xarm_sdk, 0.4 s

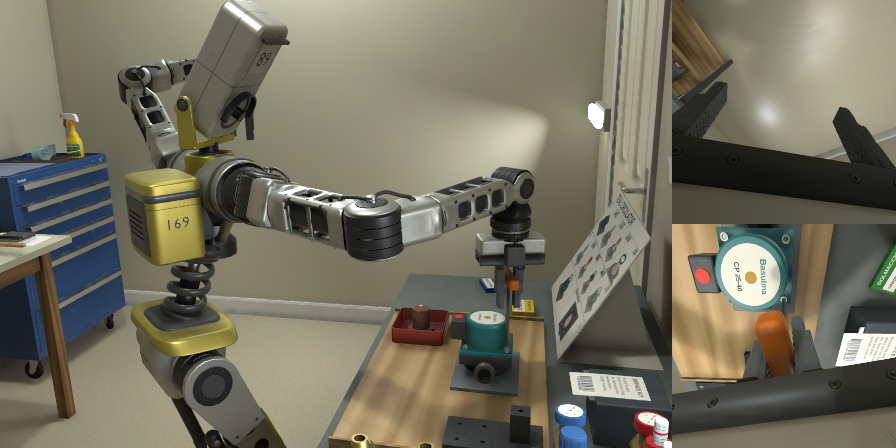R 378 -518 176, 0 0 -100, 84 -55 0, 17. L 311 448 404, 0 0 -100, 0 100 0, 110. Base. Camera -445 -1285 615, 51 82 -25, 85 -53 -4
right.set_servo_cartesian([378.5, -518.2, 176.0, -179.8, 0.0, 56.9])
right.set_gripper_position(133)
left.set_servo_cartesian([311.0, 447.9, 403.9, 180.0, 0.0, -179.8])
left.set_gripper_position(850)
base.move(0.0, 0.0, 0.0)

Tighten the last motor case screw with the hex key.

right.set_servo_cartesian([379.1, -518.0, 176.7, -179.9, 0.0, 105.7])
right.set_gripper_position(3)
left.set_servo_cartesian([310.9, 448.1, 403.7, 180.0, 0.0, -179.8])
